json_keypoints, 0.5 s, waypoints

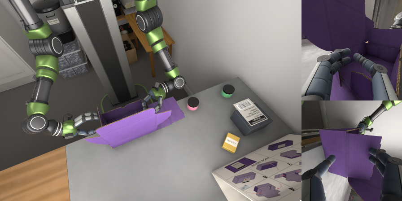R 432 -167 103, 5 96 -28, -12 28 95, 81, tips 0 -49 146, 12 48 147, -12 50 147. L 464 82 90, 68 -73 4, -73 -68 -6, 6, tips 0 13 145, 12 -12 146, -12 -9 146. Base. Camera 847 -5 753, -54 15 -83, 38 92 -8
{"right": {"points": [425.9, -282.3, 136.6, 438.2, -181.5, 55.1, 425.6, -152.9, 151.6], "thumb": [0.0, -49.3, 145.7], "index": [11.5, 48.3, 146.6], "middle": [-11.5, 50.0, 146.8]}, "left": {"points": [382.9, 169.9, 85.1, 455.1, 73.3, 89.2, 473.9, 90.9, 90.6], "thumb": [0.0, 12.7, 145.1], "index": [11.5, -11.6, 146.2], "middle": [-11.5, -8.8, 145.6]}, "base": [0.0, 0.0, 0.000]}

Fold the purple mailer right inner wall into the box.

{"right": {"points": [416.7, -229.1, 154.0, 441.1, -159.1, 47.2, 424.7, -102.0, 127.8], "thumb": [0.0, -47.5, 145.8], "index": [11.5, 47.0, 146.5], "middle": [-11.5, 50.1, 147.1]}, "left": {"points": [383.9, 169.1, 82.6, 455.2, 71.7, 87.6, 475.3, 90.4, 89.2], "thumb": [0.0, 12.3, 145.3], "index": [11.5, -10.9, 146.3], "middle": [-11.5, -11.1, 145.9]}}
